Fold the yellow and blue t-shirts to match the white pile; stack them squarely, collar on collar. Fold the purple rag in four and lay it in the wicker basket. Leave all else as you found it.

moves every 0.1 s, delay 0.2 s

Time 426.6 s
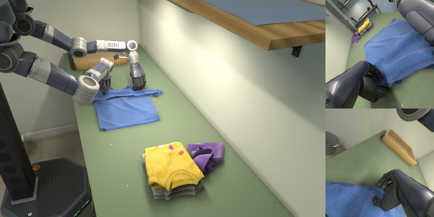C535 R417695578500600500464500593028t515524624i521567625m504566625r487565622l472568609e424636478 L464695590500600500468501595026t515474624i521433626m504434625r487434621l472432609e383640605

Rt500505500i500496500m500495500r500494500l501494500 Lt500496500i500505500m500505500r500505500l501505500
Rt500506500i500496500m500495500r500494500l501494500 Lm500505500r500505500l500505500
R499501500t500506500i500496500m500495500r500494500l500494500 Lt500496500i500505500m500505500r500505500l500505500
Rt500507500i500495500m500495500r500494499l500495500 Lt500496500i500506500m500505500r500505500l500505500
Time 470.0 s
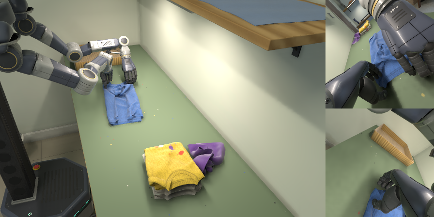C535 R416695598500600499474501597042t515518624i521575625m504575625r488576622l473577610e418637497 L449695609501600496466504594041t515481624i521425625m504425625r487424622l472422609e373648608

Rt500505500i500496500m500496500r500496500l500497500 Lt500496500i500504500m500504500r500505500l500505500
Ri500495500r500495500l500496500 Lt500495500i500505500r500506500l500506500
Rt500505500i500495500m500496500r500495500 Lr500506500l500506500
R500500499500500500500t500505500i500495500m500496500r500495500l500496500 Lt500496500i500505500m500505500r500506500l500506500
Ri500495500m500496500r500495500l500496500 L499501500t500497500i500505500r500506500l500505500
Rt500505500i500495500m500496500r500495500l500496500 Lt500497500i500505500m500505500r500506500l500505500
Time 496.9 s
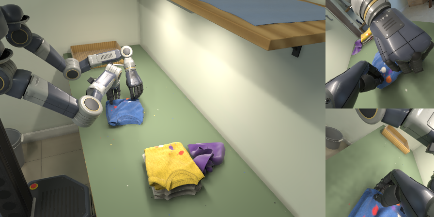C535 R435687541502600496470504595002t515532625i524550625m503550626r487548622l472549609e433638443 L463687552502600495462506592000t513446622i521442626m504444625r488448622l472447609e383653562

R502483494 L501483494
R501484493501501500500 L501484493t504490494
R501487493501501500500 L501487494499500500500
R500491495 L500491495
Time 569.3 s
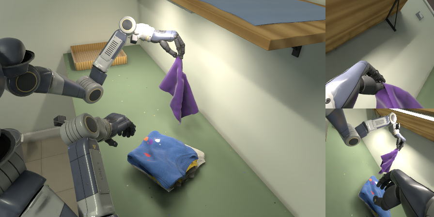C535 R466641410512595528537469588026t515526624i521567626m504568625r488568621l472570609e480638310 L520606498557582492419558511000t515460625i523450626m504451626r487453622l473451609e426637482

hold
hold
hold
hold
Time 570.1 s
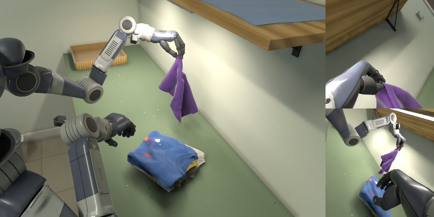C535 R466641410512595528537469588026t515526624i521567626m504568625r488568621l472570609e480638310 L520606498557582492419558511000t515460625i523450626m504451626r487453622l473451609e426637482

hold
hold
hold
hold
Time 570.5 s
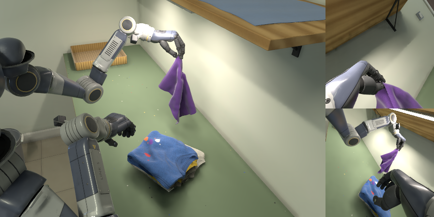C535 R466641410512595528537469588026t515526624i521567626m504568625r488568621l472570609e480638310 L520606498557582492419558511000t515460625i523450626m504451626r487453622l473451609e426637482

hold
hold
hold
hold
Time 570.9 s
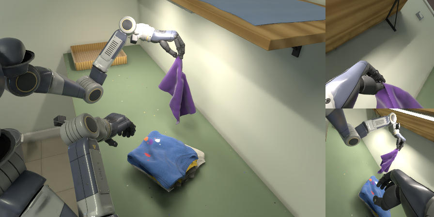C535 R466641410512595528537469588026t515526624i521567626m504568625r488568621l472570609e480638310 L520606498557582492419558511000t515460625i523450626m504451626r487453622l473451609e426637482

hold
hold
hold
hold
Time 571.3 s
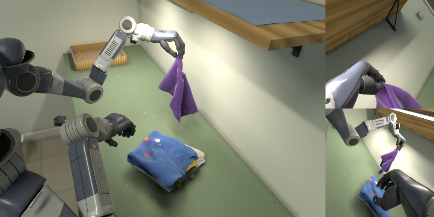C535 R466641410512595528537469588026t515526624i521567626m504568625r488568621l472570609e480638310 L520606498557582492419558511000t515460625i523450626m504451626r487453622l473451609e426637482

hold
hold
hold
hold
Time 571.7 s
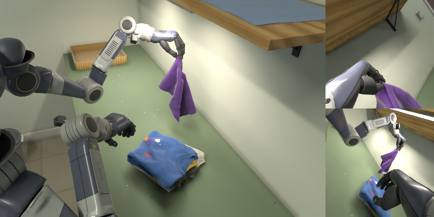C535 R466641410512595528537469588026t515526624i521567626m504568625r488568621l472570609e480638310 L520606498557582492419558511000t515460625i523450626m504451626r487453622l473451609e426637482

hold
B500502500
B499507500
B499513500
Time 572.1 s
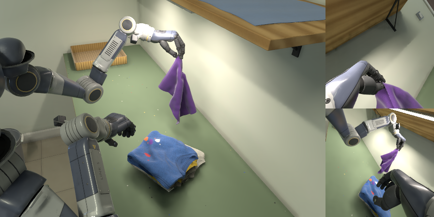C535 R466641410512595528537469588026t515526624i521567626m504568625r488568621l472570609e480638310 L520606498557582493419558511000t515460625i523450626m504451626r487453622l473451609e426637482

L498500501 B498520500
B498526500
B497532500
B497537500
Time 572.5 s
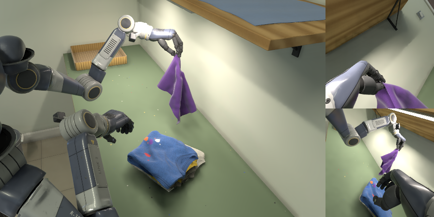C535 R463641418512595528537469588026t515526624i521567626m504568625r488568621l472570609e477638318 L517606505557582493419558511000t515460625i523450626m504451626r487453622l473451609e423637489

B496542500
B496546500
B495551500
B495555500
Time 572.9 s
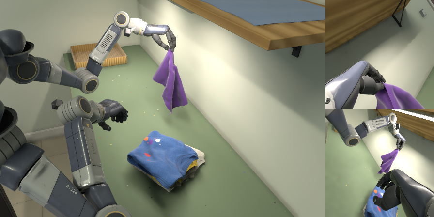C535 R456641435512595528537469588026t515526624i521567626m504568625r488568621l472570609e470638335 L510606522557582493419558511000t515461625i523450626m504451626r487453622l473451609e416637506

B495559501
B495561501
B494563500
B494565500
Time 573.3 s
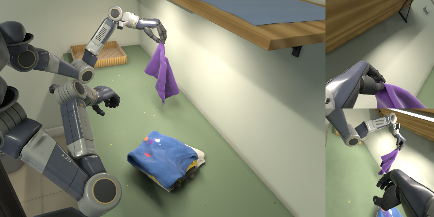C535 R446641459512595528537469588026t515526624i521567626m504568625r488568621l472570609e460638359 L499606547557582493419558511000t515461625i523450626m504451626r487453622l473451609e406637531

B494567500
B494568500
B494568500
B494567500
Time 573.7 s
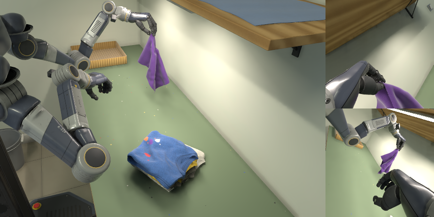C535 R434641487512595528537469588026t515526624i521567626m504568625r488568621l472570609e448638387 L488606574557582493419558511000t515461625i523450626m504451626r487453622l473451609e394637558

B494565500
B494564501
B495562501
B495559500
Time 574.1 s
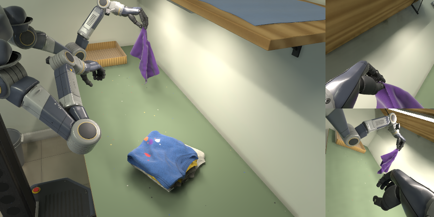C535 R423641514512595528537469588026t515526624i521567626m504568625r488568621l472570609e437638414 L476606602557582493419558510000t515461625i523450626m504451626r487453622l473451609e382637586

B495555500
B495551500
B496547500
B496543500
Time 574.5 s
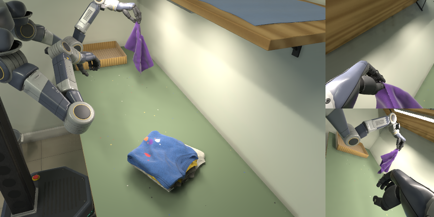C535 R413641538512595528537469588026t515526624i521567626m504568625r488568621l472570609e427638437 L466606625557582492419558510000t515461625i523450626m504451626r487453622l473451609e373637609

B497538500
B497532500
B498526500
B498520500
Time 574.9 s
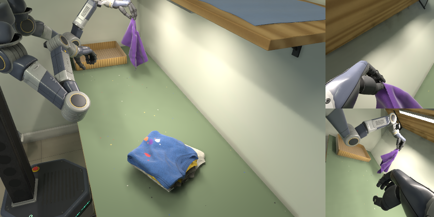C535 R406641554512595528537470588026t515526624i521567626m504568625r488568621l472570609e420638453 L459606641557582492419558510000t515461625i523450626m504451626r487453622l473451609e366637625

B499514500
B499508500
hold
hold
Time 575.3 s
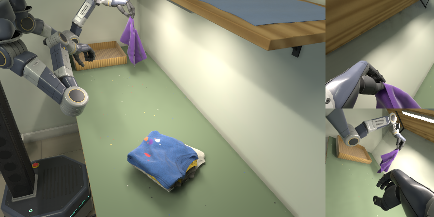C535 R403641560512595528537469588026t515526624i521567626m504568625r488568621l472570609e417638459 L457606647557582492419558510000t515460625i523450626m504451626r487453622l473451609e363637631

hold
hold
hold
hold
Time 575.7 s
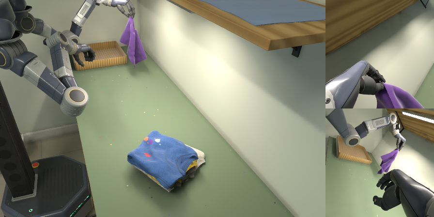C535 R404641559512595528537469588026t515526624i521567626m504568625r488568621l472570609e418638460 L457606647557582493419558511000t515460625i523450626m504451626r487453622l473451609e363637631

hold
hold
hold
hold
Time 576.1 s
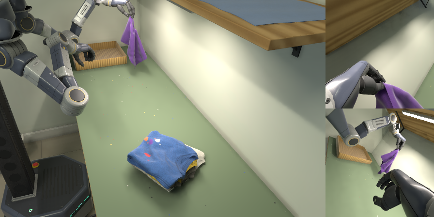C535 R403641560512595528537469588026t515526624i521567626m504568625r488568621l472570609e418638460 L457606647557582493419558510000t515460625i523450626m504451626r487453622l473451609e363637631

hold
hold
hold
hold
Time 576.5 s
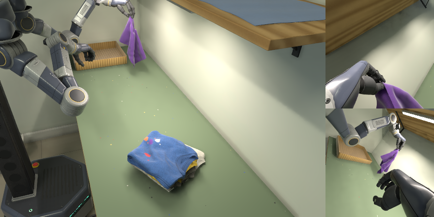C535 R403641560512595528537469588026t515526624i521567626m504568625r488568621l472570609e418638460 L457606647557582493419558510000t515460625i523450626m504451626r487453622l473451609e363637631

hold
hold
hold
hold
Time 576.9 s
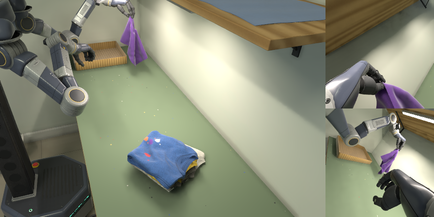C535 R403641560512595528537469588026t515526624i521567626m504568625r488568621l472570609e418638460 L457606647557582493419558510000t515460625i523450626m504451626r487453622l473451609e363637631

hold
hold
hold
hold
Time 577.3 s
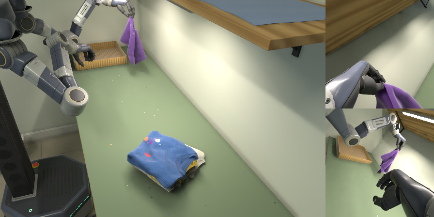C535 R403641560512595528537469588026t515526624i521567626m504568625r488568621l472570609e418638460 L457606647557582493419558510000t515460625i523450626m504451626r487453622l473451609e363637631

hold
hold
hold
hold
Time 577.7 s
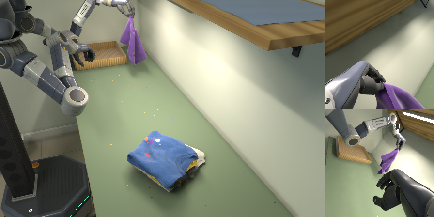C535 R403641560512595528537469588026t515526624i521567626m504568625r488568621l472570609e418638460 L457606647557582493419558510000t515460625i523450626m504451626r487453622l473451609e363637631

hold
hold
hold
hold
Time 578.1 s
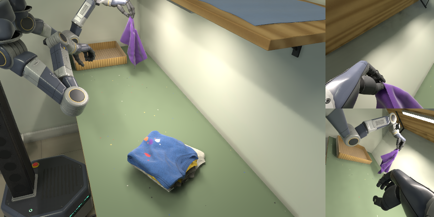C535 R403641560512595528537469588026t515526624i521567626m504568625r488568621l472570609e418638460 L457606647557582493419558510000t515460625i523450626m504451626r487453622l473451609e363637631

hold
hold
hold
hold
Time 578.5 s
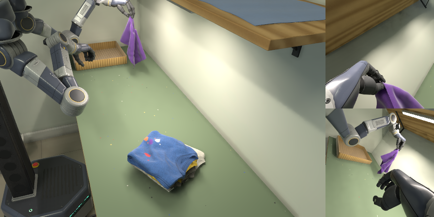C535 R403641560512595528537469588026t515526624i521567626m504568625r488568621l472570609e418638460 L457606647557582493419558510000t515460625i523450626m504451626r487453622l473451609e363637631

hold
hold
hold
hold
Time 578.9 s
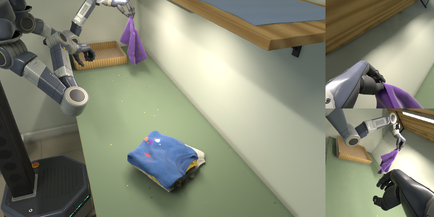C535 R403641560512595528537469588026t515526624i521567626m504568625r488568621l472570609e418638460 L457606647557582493419558510000t515460625i523450626m504451626r487453622l473451609e363637631

R501499496500501500500 L495499497500498500500
R502499492 L490498495500495501500
R504498489500502500500 L486498493500492501500
R506497486500503500500 L482498490500490501500
R507497484500504500500 L481499490500489502500
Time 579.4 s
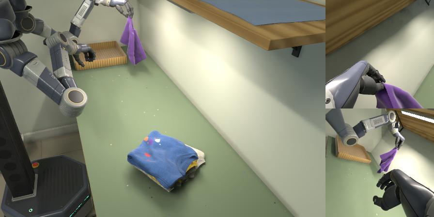C535 R405641557512595528538469587026t515526624i521567626m504568625r488568621l472570609e416638457 L453606646557582497418557504000t515460625i523450626m504451626r487453622l473451609e362640630

R507498484500504500500 L481499490500489502500
R507498484500503500500 L481499489500490502500
R507498484500503500500 L481499488500490502500
R507497484500504500500e491500482 L482499488500490502500
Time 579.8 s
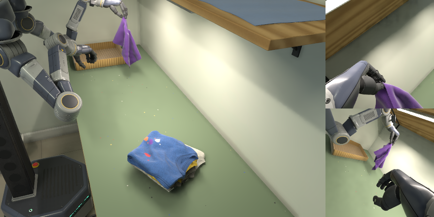C535 R408640550514595527543469585026t515526624i521567626m504568625r488568621l472570609e412639450 L445606642554584506417555490000t515460625i523450626m504451626r487453622l473451609e359644628

R507497484500504500500e491499482 L482499488500490502500
R508498483500503500500e488500482 L481499488500490502500
R508498483500503500500e487501482 L481499488499490502500
R508498483500504500500 L481500488499490502500
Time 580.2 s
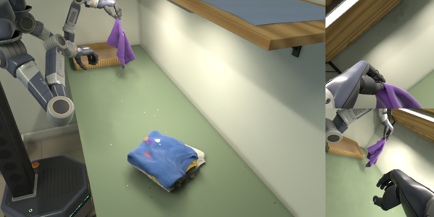C535 R412639543515595527548469582026t515526624i521567626m504568625r488568621l472570609e407639442 L437606637551585514418553477000t515460625i523450626m504451626r487453622l473451609e358647626

R509498482500504500500 L481501487499491502500
R509497482500504500500 L481502486499492502500
R508497482500504499500 L481502486499492502500
R508498481500504499500 L481503486499492503500
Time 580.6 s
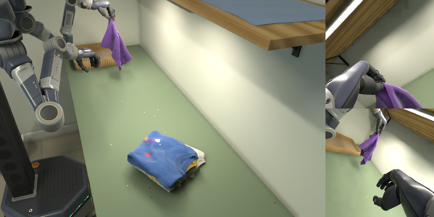C535 R416638535517595526553469579026t515526624i521567626m504568625r488568621l472570609e401640435 L428607632546586520421550465000t515460625i523450626m504451626r487453622l473451609e359648625

R509498481500504500500 L481504485499492503500
R509498481500504500500 L481505485499491502500
R509498481500503500500 L482506485499492502500e504498499
R507498485499502500500 L486504488499494502500e503497501
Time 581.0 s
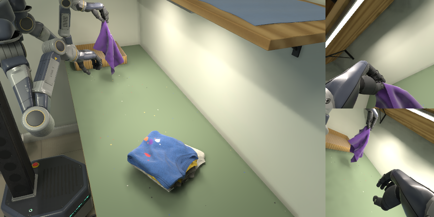C535 R421637527519595525557468576026t515526624i521567626m504568625r488568621l472570609e392641429 L420609626541588524425547454000t515460625i523450626m504451626r487453622l473451609e360647623

R505499489499502500500 L490502491500496501500e504497501
R504499491500502500500 L496491489501498497500e494478527
R504499492500502500500 L497491488501499497500e469445563
R503498492500502500500 L488509495499496503500e453433566
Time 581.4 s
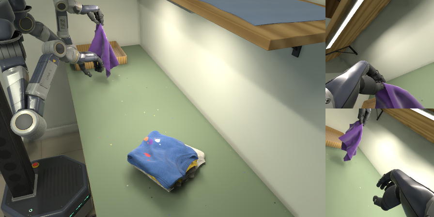C535 R424637521519595524560469574026t515526624i521567626m504568625r488568621l472570609e387641426 L416609620540588527429548449000t515460625i523450626m504451626r487453622l473451609e360643628

R503498491500502500500 L484516498497494505500e469452537
R503499491 L488508496497496503500e490475514
L496502496499498502500
R501500498
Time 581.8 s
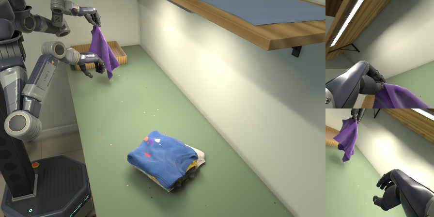C535 R425636517520595524561469572026t515526624i521567626m504568625r488568621l472570609e383642425 L411612619535590528431545443000t515460625i523450626m504451626r487453622l473451609e348622647

hold
hold
hold
hold
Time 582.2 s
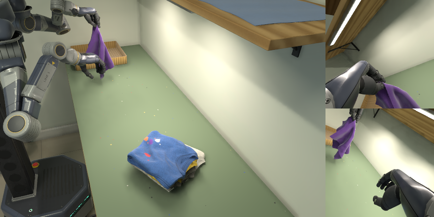C535 R426636517520595524562469572026t515526624i521567626m504568625r488568621l472570609e383642424 L411612618533590528431544443000t515460625i523450626m504451626r487453622l473451609e348621647

R498500500 L498499500
L498499501
hold
hold
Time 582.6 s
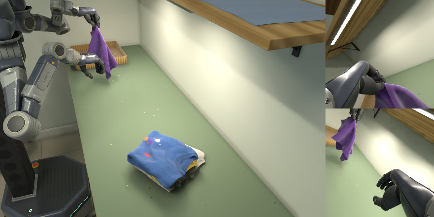C535 R426636517520595524562469572026t515526624i521567626m504568625r488568621l472570609e383642424 L411612619533590528431544443000t515460625i523450626m504451626r487453622l473451609e348621647

hold
hold
hold
hold
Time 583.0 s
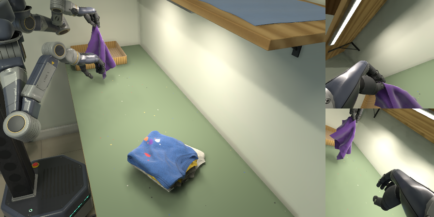C535 R426636517520595524562469572026t515526624i521567626m504568625r488568621l472570609e383642425 L411612619533590528431544443000t515460625i523450626m504451626r487453622l473451609e348622647

hold
L501504499e497500501
L503510498499500501500e494499503
L506515498498500502500e494499502
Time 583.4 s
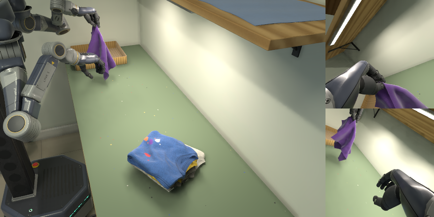C535 R426636517520595524562469572026t515526624i521567626m504568625r488568621l472570609e383642425 L411613618533590528430544443000t515460625i523450626m504451626r487453622l473451609e347621648

L508518498498500502500e495503500
L509520498498500502500e497508498
L510520497498500502500e500510497
L511519496498500502500e502509496
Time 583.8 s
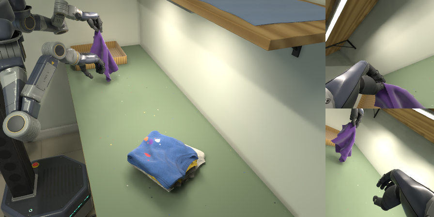C535 R426636517520595524562469572026t515526624i521567626m504568625r488568621l472570609e383642425 L415621618530592526429540442000t515460625i523450626m504451626r487453622l473451609e345623648

L511518496498500502500
L512518497498500502500
L513518497498500502500
L513517496498500502500
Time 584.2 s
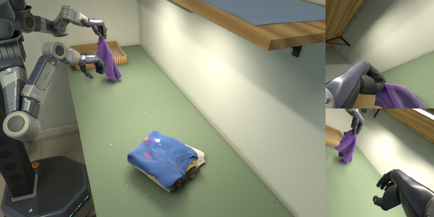C535 R426636517520595524562469572026t515526624i521567626m504568625r488568621l472570609e383642425 L420630616527594523428535440000t515460625i523450626m504451626r487453622l473451609e346627646

L513517496498500502500
L514517496498500502500
R499499500 L514517496498500502500e507503496
L514517496498500502500
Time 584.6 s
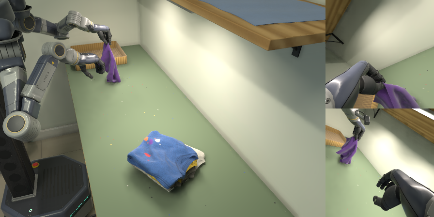C535 R426636517520595524562469572026t515526624i521567626m504568625r488568621l472570609e383642425 L427638614523595520427531439000t515460625i523450626m504451626r487453622l473451609e349630643

L514516496498501502500
L514516496498501502500
L514516496498502502500
L514516496498502502500
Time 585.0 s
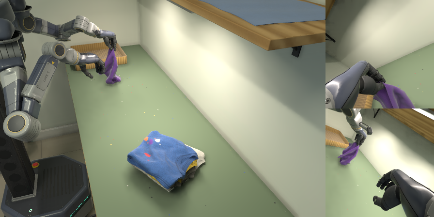C535 R426636517520595524562469572026t515526624i521567626m504568625r488568621l472570609e383641425 L433646612520597517425526439000t515460625i523450626m504451626r487453622l473451609e352632641

L515516496498502503500
L515516496498502503500
L515516496498502502500
L515516496498502502500
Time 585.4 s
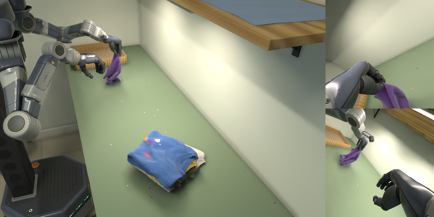C535 R426636517520595524562469572026t515526624i521567626m504568625r488568621l472570609e383641425 L440654611516598513422521441000t515460625i523450626m504451626r487453622l473451609e355634638

L515516496498501502500
L515516496498501502500
L515516496498502502500
L514516496498503503500
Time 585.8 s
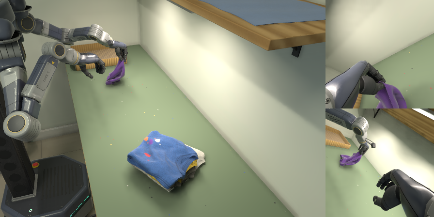C535 R426636517520595524562469572026t515526624i521567626m504568625r488568621l472570609e383641425 L448661609512599510420516442000t515460625i523450626m504451626r487453622l473451609e359635635

L514516496498505503500
L515516496498505503500
L515516497498505503500
L515516496498505502500
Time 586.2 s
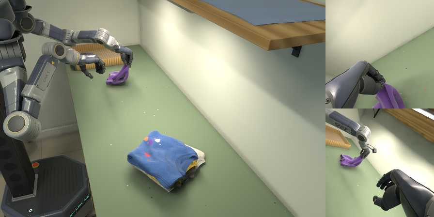C535 R426636517520595524562469572026t515526624i521567626m504568625r488568621l472570609e383641425 L454669607507600506416510447000t515460625i523450626m504451626r487453622l473451609e363636632

L515516496498505502500
L515516496498505503500
L514516497498505503500
L514515497498506503500
